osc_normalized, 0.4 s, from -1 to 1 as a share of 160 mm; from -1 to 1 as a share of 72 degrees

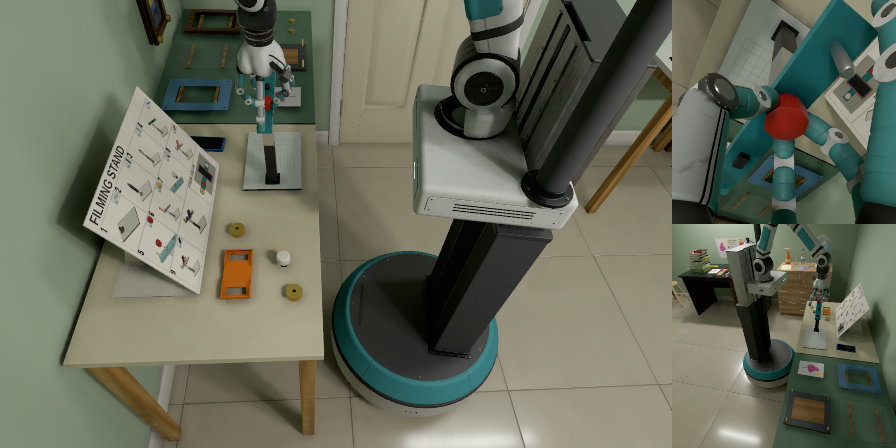R 507 -78 1031, 0 -1 -100, 98 -20 0, 26, tips 0 -21 146, 89 -29 146, 13 19 145, -11 16 146, -88 -29 145. Base. Camera 281 753 1647, 3 -62 -78, -99 -11 5

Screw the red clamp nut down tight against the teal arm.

[-0.003, 0.004, 0.000, 0.002, 0.000, -0.615, 0.86, 0.000, 0.000, 0.000, 0.000, 0.000, 0.000, 0.000, 0.000, 0.000, 0.000, 0.000, 0.000, 0.000, 0.000, 0.000, 0.000, 0.000, 0.000]
